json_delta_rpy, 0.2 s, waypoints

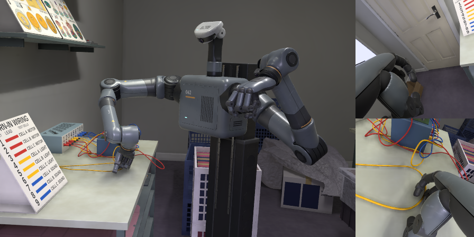R 392 -217 819, 27 -21 -94, -77 -64 -7, 26, tips 17 17 108, 27 75 109, 6 44 72, -13 40 66. L 392 440 1146, 20 -2 -98, -97 11 -20, 10, tips 18 -28 107, 26 -65 109, 6 -44 75, -13 -40 67. Base. Camera 1235 1110 1307, -66 -74 -16, -75 66 4

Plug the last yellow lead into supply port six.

{"right": {"position": {"x": 0.1, "y": 0.0, "z": 0.0}, "grip": 0.32, "thumb": {"thumb_x": 0.0, "thumb_y": -4.0, "thumb_z": -1.0}, "index": {"index_x": 0.0, "index_y": 2.3, "index_z": -0.2}, "middle": {"middle_x": 0.0, "middle_y": 0.5, "middle_z": 3.0}, "ring": {"ring_x": -0.2, "ring_y": 0.8, "ring_z": 1.4}}, "left": {"position": {"x": 0.1, "y": -0.1, "z": 0.1}, "thumb": {"thumb_x": -0.3, "thumb_y": -0.4, "thumb_z": -0.6}, "index": {"index_x": -0.1, "index_y": -0.6, "index_z": -0.5}, "middle": {"middle_x": 0.0, "middle_y": 0.0, "middle_z": -0.1}, "ring": {"ring_x": -0.4, "ring_y": -0.7, "ring_z": -0.5}}}
